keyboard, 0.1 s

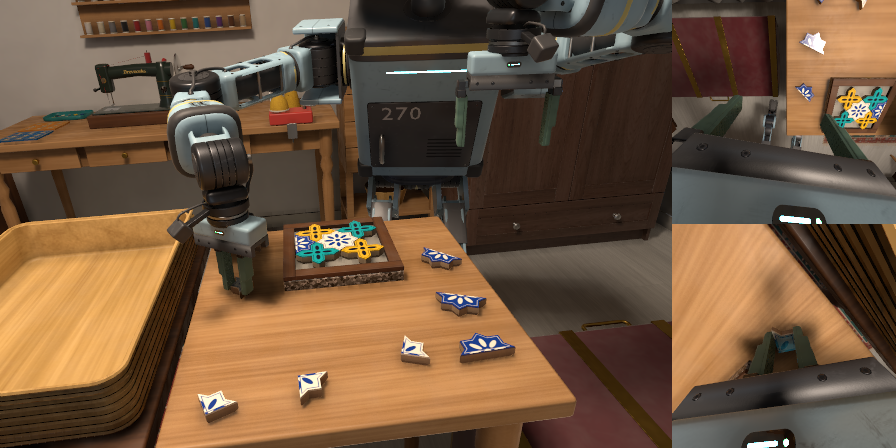R -182 410 643, -2 100 1, -90 -2 44, 26. L 240 191 676, 1 100 1, -99 1 13, 110. Base. Camera 432, -2 43 90, 100 5 0

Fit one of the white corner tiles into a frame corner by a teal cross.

R> r7 x12
